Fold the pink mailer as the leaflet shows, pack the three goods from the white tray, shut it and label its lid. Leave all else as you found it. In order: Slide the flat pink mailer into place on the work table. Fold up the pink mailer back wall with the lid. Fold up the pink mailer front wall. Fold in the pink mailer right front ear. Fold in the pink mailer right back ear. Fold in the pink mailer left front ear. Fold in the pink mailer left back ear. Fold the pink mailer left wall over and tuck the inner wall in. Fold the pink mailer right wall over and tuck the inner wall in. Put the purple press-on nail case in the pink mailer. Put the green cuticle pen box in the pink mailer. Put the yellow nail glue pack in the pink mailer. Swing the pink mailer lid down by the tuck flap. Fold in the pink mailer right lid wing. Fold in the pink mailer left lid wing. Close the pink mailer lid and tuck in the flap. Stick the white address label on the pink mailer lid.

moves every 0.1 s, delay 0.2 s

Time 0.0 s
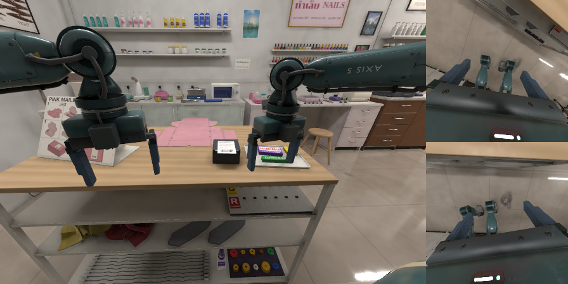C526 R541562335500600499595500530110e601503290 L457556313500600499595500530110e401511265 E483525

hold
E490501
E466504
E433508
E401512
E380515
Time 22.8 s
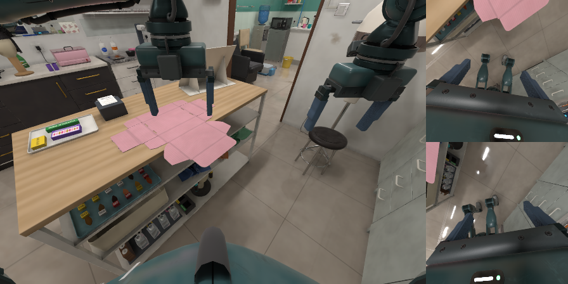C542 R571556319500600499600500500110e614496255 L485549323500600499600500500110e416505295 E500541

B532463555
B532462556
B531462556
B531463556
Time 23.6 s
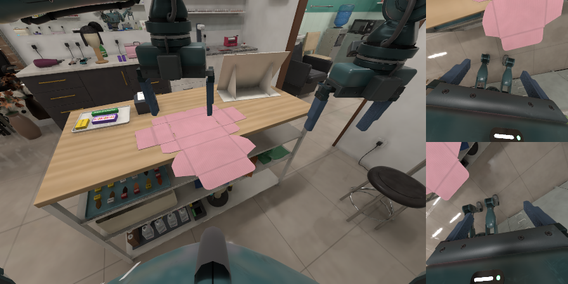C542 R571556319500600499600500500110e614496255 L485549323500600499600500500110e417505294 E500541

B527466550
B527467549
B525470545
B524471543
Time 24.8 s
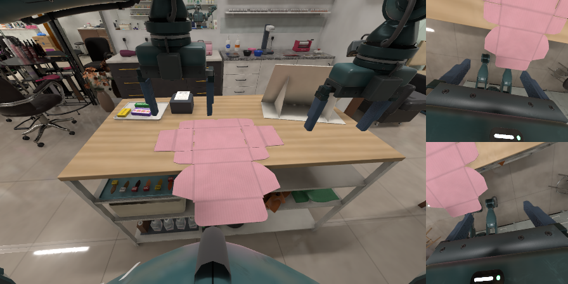C542 R571556319500600499600500500110e615496257 L485549323500600499600500500110e417505294 E500541

B506492512
B504495508
B502497503
hold
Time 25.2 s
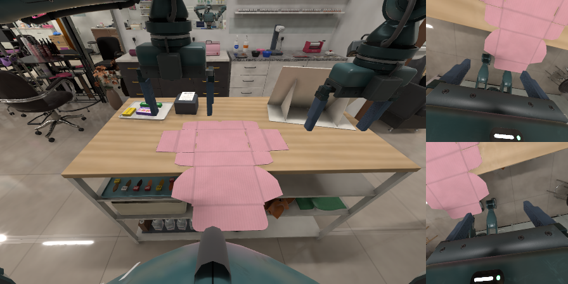C542 R571556319500600499600500500110e615496258 L485549323500600499600500500110e417505294 E500541

hold
hold
hold
hold
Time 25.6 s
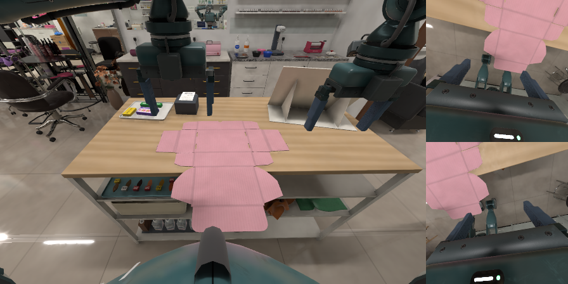C542 R571556319500600499600500500110e615496259 L485549323500600499600500500110e417505294 E500541

hold
R502500500
R505499499500502500500
R509499499501503500500
R513498498502504500500e505501490
R517498497502506500500e506501486
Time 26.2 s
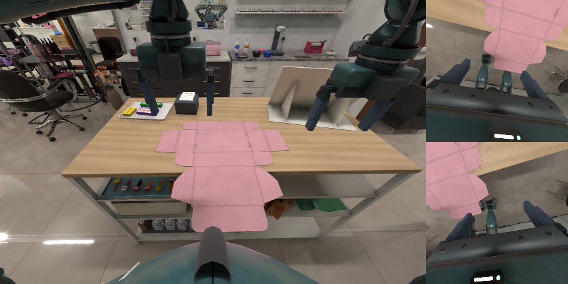C542 R572556319500600499600500499110e616497258 L485549323500600499600500500110e417505294 E500541

R521498496501507500500e509504484
R525499494501508501500e511507482
R526500493502509502500e512508480
R526502491502510502500e512510479
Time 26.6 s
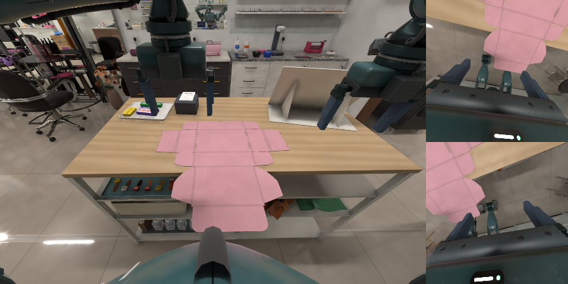C542 R579555318500600502600501491110e619498253 L485549323500600499600500500110e417505294 E500541

R527504490502510502500e513514478
R527506489501510503500e513517478
R526509488500510504500e514520478
R523512488500510505500e514523480
